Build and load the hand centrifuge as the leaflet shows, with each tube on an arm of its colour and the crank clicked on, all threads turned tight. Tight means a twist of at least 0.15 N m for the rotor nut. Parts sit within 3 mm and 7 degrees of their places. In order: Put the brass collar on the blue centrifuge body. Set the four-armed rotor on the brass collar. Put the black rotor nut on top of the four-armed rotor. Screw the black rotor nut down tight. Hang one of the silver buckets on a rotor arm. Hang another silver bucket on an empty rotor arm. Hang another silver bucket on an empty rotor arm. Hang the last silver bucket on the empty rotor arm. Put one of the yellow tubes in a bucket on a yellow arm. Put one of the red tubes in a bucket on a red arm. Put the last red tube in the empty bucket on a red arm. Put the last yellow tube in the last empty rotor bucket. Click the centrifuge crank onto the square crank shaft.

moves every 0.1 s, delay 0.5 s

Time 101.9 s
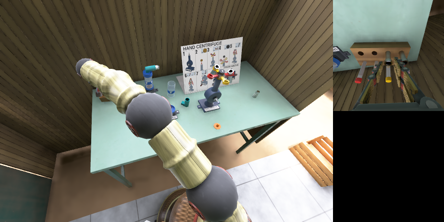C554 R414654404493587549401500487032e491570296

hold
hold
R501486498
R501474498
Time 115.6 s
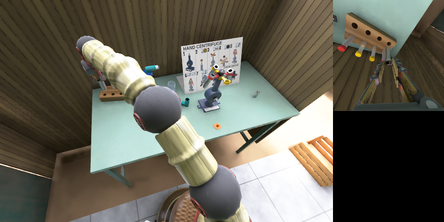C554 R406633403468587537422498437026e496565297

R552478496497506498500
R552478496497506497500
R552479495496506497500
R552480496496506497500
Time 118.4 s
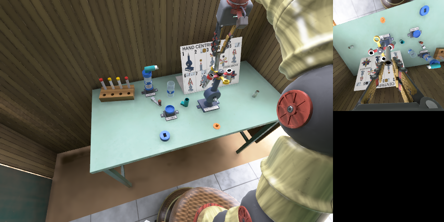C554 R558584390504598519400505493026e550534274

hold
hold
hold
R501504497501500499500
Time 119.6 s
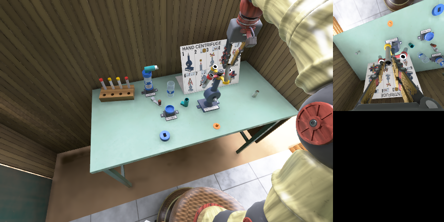C554 R569596384509598519400509497026e552533267

R501510494500501501500
R501503497
hold
hold
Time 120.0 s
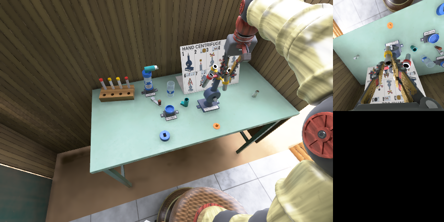C554 R570607380510598519401510501026e551533264

hold
hold
R501499498500500500511
hold
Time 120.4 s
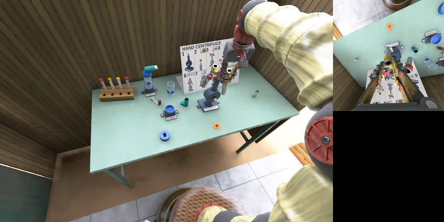C554 R570611379510598519401510503026e551533262

R501499499
hold
hold
hold
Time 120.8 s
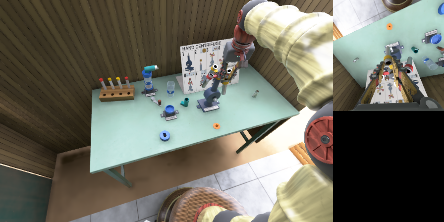C554 R570611379510598519401510503026e551533262

hold
hold
hold
hold
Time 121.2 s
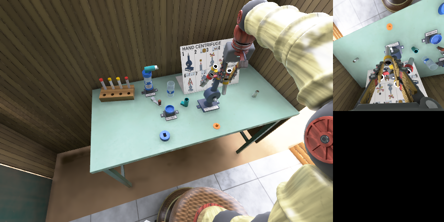C554 R570612379510598519401510503032e551533262

hold
hold
R498487499
R494476501500500500497
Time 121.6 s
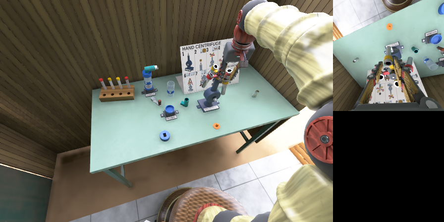C554 R570612379510598519401510503037e551533262

R479474505501498501500
R463480508502497502500
R453488511503496502500
R448494511503495502500
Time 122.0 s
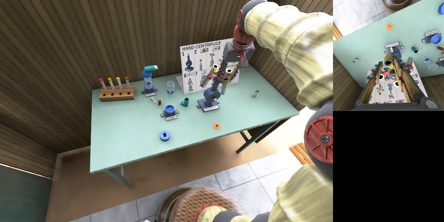C554 R570611379510598518401510503037e551533262

R446499511503495502500
R446500511503495503500
R447502511503495503500
R447504511503496503500
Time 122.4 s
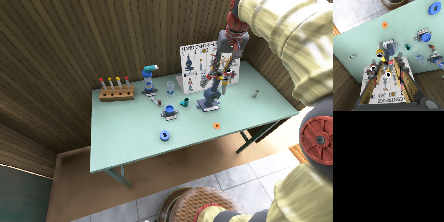C554 R558602382508597521400508500034e550532263

R446504511504496503500
R446505511504495503500
R447505511503495503500
R447506511503495503500
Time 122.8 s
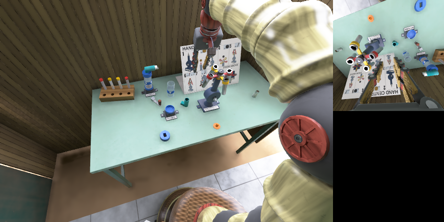C554 R535602388504597525400506493034e546533265

R447507511504495503500
R447507511504495503500
R448507511504495502500
R448508512504495502500
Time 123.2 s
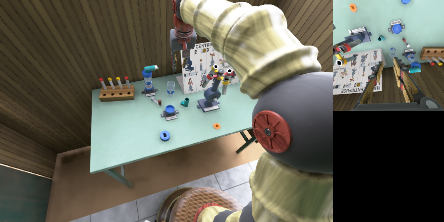C554 R512605393500596530401504487034e540535270

R447509512504495503500
R448510512504495503500
R449511511504496502500
R448512512504496502500
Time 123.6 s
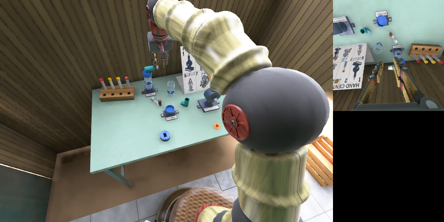C554 R489608398495594534402502481034e533538277

R448513513504495502500
R450515513504495502500
R452518513504495503500
R453521513504495503500
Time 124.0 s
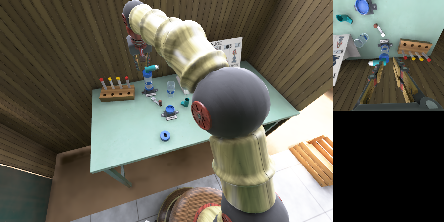C554 R466613404491592538403501474034e524543284

R460527513504496502500
R468530513504496502500
R481527510503497502500
R492518506
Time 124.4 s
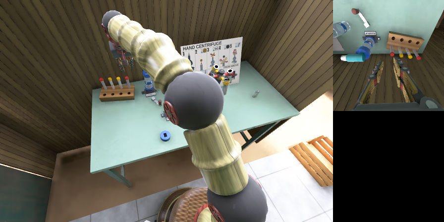C554 R444620410487590541405501468034e513552292

R499509502
R501504500
R502501500501500500500
hold
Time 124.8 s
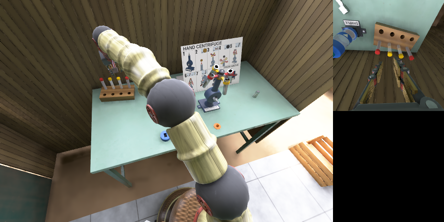C554 R428632415482588544407500462034e503562299

R501498499
hold
hold
R500505500
